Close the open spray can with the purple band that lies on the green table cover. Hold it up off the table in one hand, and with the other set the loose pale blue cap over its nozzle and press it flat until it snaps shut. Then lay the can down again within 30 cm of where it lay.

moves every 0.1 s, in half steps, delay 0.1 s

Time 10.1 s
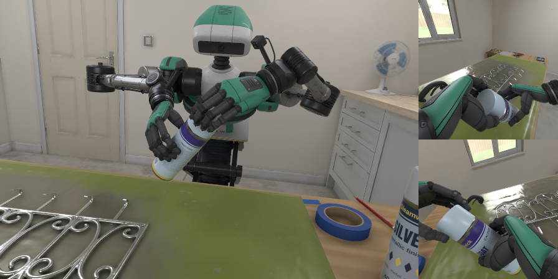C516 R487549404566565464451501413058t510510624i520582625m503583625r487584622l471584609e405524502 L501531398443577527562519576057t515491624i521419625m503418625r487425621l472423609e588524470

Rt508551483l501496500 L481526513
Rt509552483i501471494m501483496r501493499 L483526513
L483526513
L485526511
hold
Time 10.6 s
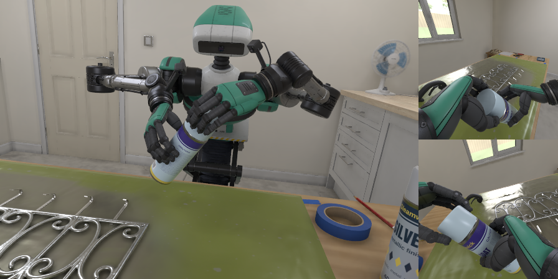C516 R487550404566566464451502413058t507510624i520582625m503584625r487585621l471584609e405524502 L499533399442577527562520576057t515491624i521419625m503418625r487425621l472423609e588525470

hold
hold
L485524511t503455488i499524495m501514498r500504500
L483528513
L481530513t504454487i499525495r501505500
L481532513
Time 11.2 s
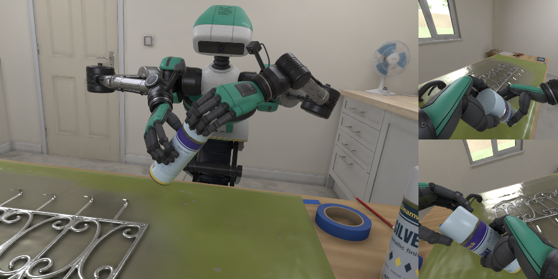C516 R487550404566566464451502413058t506511623i520582625m502584625r487585621l471584609e405524502 L499534399442577527562520576057t515490624i521419625m503418625r487426621l472423609e589526470

hold
L485528511
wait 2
L496512506t501476497i499513499m501507499r500502500
L506498498t499500500i500501500m500501500r500501500e496490498
L512486495t500501500i500499500m500499500r500499500l500499500e494484498
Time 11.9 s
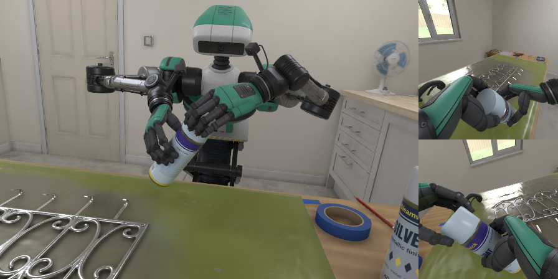C516 R487549404567565464451501413058t507511624i520582625m503584625r487585621l471584609e405524502 L499533399443577527562519576058t517491624i522418625m504418625r487426622l472423609e588525470

L514484493t500501500i500499500m500499500r500498500l500498500
L514478493t500501500i500499500m500498500r500497500l500497500
Rt507552482l500496501 L514480493t500502500i500498500m500497500r500496500l500496500
L519474491t500507500i499493500m500492500r500487500l500488500
R498500502 L527466488t499511500i499486500m500487501r500481500l501486498
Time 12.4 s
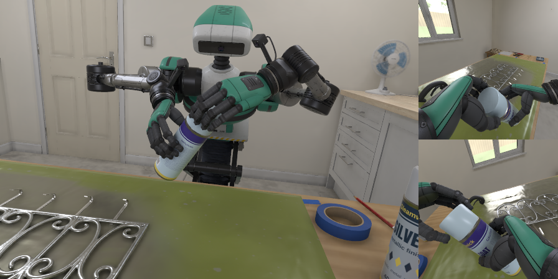C516 R488547404567565464452500412058t511510624i521582625m504583625r488584621l472581609e405523501 L502529397443577528563518576064t516494624i522414625m503415625r487423621l472419609e587522469

R496504502504504502500t505552482l500498500 L537456488t499512500i499481499m500485501r500481500l501486496
R494508502510506509500 L545450487i500491500m501491500r500487500l500490496
R492510500515510515500 L555452487t500503500i500499500l499493497
R490512495521512519500 L563456490i500505501l499494497
R492512492525514519500 L568462494t500499500
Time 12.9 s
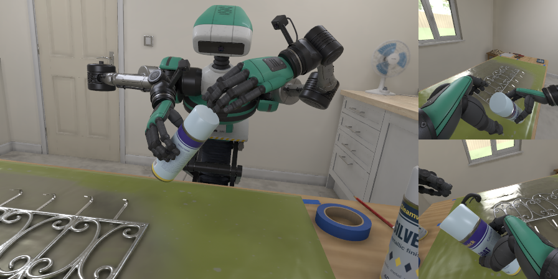C516 R486550404559574466446505416058t510510624i521582625m504583625r488584621l472582609e408521498 L516517393443577528563519576091t515506624i521400625m504400625r487401622l473403606e586516470

R493512490525514521500t505552483l501497500 L570466498
R493512490525516521500 L570474500l499497499
R493514490525516523500 L566480504e523484509
R493516488525514523500t504552483 L554488505
R493516488525514521500 L544492507
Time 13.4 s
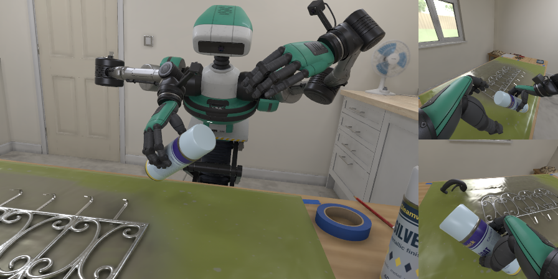C516 R484555401541588477435511425058t510510624i521582625m504583625r488584621l472582609e420516490 L531511393443577528563519576090t515506624i521401626m504400625r487401622l472401605e591513472

R493518486525516521500 L524496505
R493520486525516523500 L508498502
R493522486527514524500
R493524486527514522500
R493530484525516521500t504551483r501493500l501496501
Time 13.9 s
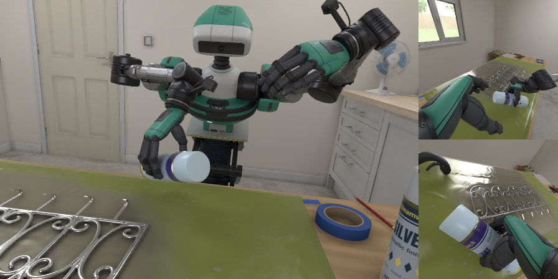C516 R481562398519598498422514439058t509510624i521582625m504583625r488584621l472582609e439515483 L536511394443577528563518576090t515506624i521401626m504400625r487401622l472401605e593513472

R495536484523516521500
R495540486521512519500
R495542490515510515500t504551483l501497500
R494542494507506510500
R496536498t502540490i499478496m501487497r500495500l501498500
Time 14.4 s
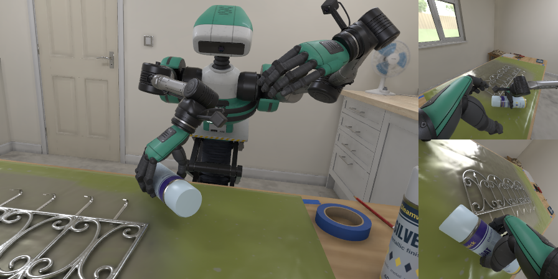C516 R479572395506599512415511449057t508510624i522582625m504583625r488585622l473583609e461521480 L536511394443577528563518576090t515506624i521401626m504400625r487401622l472401605e593513472

R498518500t501514499i500493500m500495500r500498500l500499500
R498504500t501500500i500501500m500501500r500501500l500500501
R498502500500500500500t501499500i500502500
Rt500499500i500502500m500502500r500502500l500502500
Rt500499500i500502500m500503500r500503500l500502500
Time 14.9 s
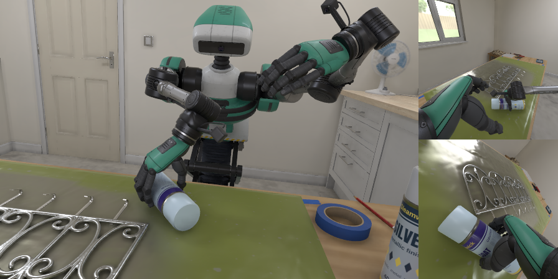C516 R479575395505599512414510449062t508507623i522584625m504585626r488586622l473584609e462523480 L536511394443577528563519576090t515506624i521401626m504400625r487401622l472401605e593513472

Rt501496500i500505500m500506500r500506500l499506499
Rt504494500i500507500m500507500r500507500l500504500
Rt505497501i500504500m500504500r499504500l500502500
Rt505500501i499500500m500500499r499500500
R500494502t503498501i499503500m500502500r499502500l500504498
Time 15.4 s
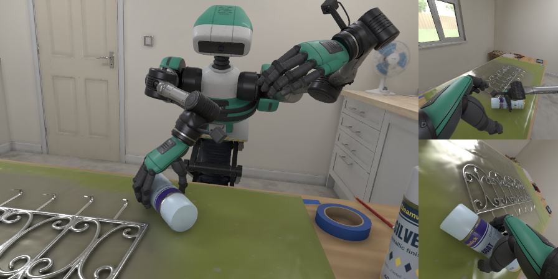C516 R479576395505599512414510449074t512502624i522590625m504592626r488593622l473590609e462523480 L536511394443577528563519576090t515506624i521401626m504400625r487401622l472401605e593513472

R500474502t502492500i500509500m500508500r500508500l499510496
R500448502t501491500
R498426504i500506500r500505500l500505498
R495414510l500502499
R491412516e478464503
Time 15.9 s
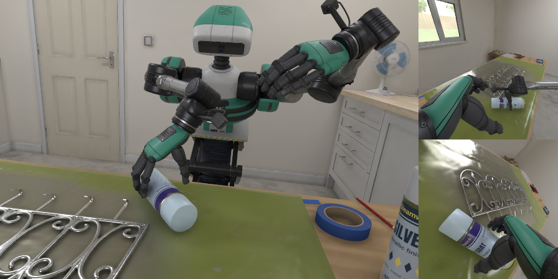C516 R478564395505599512414510449090t515494624i521599625m504599625r488600622l472599605e460516480 L536511394443577528563519576090t515506624i521401626m504400625r487401622l472401605e593513472

R489418519
R487434519
R489452517
R493474512
hold
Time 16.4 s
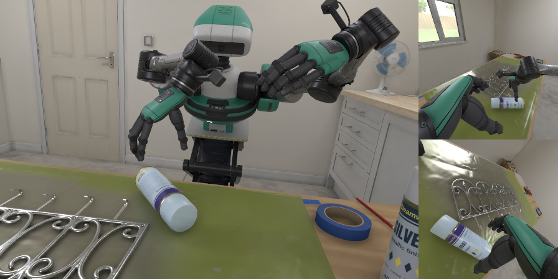C516 R476547400505599512415510449091t515494624i521599626m504599625r487600622l472600605e453509481 L536511394443577528563519576090t515506624i521401626m504400625r487401622l472401605e593513472

hold
hold
hold
hold
hold
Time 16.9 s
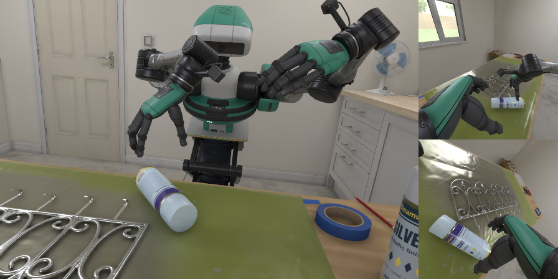C516 R476547400505599512415510449091t515494624i521599626m504599625r487600622l472600605e454509481 L536511394443577528563519576090t515506624i521401626m504400625r487401622l472401605e593513472

hold
hold
hold
hold
hold
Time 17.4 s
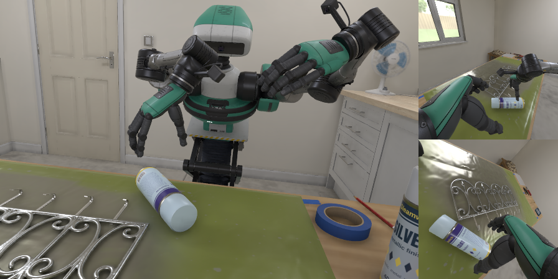C516 R476547400505599512415510449091t515494624i521599626m504599625r487600622l472600605e454509481 L536511394443577528563519576090t515506624i521401626m504400625r487401622l472401605e593513472

done
